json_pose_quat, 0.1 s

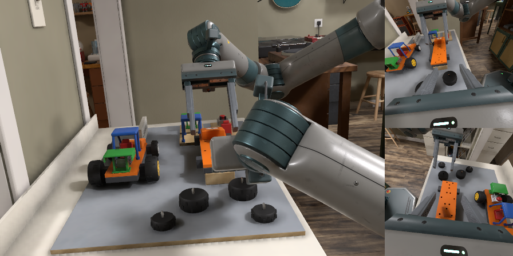R 617 -174 102, 13 69 -71, 98 -18 0, 82. L 608 -7 77, -16 -86 -49, -98 18 0, 68. Camera 814 598 343, -18 -94 -29, -98 21 -7
{"right": {"position": [0.617, -0.174, 0.102], "rotation": [0.243, -0.710, -0.592, -0.295], "gripper": 0.082}, "left": {"position": [0.608, -0.007, 0.077], "rotation": [0.391, 0.551, -0.663, 0.323], "gripper": 0.068}}

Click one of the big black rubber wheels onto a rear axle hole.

{"right": {"position": [0.616, -0.178, 0.100], "rotation": [0.246, -0.711, -0.589, -0.294]}, "left": {"position": [0.609, -0.007, 0.076], "rotation": [0.391, 0.550, -0.664, 0.324]}}
